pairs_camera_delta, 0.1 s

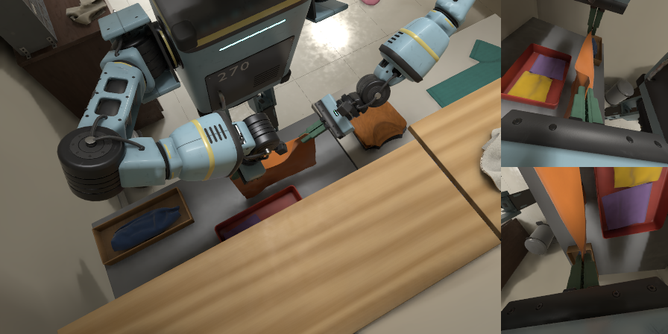R -41 19 823, -28 41 87, 46 85 -25, 2. L 151 -82 858, -76 53 38, -47 -85 26, 2. Base. Camera 1045, -6 -37 -93

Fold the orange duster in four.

R: position x=+5 y=+8 z=-16 rotation rx=-1.9 ry=-0.4 rz=-0.2 grip=+1 | L: position x=+6 y=+8 z=-15 rotation rx=-1.6 ry=+0.1 rz=+0.1 grip=+1 | base forward=+0 left=+0 turn_left=+0.0
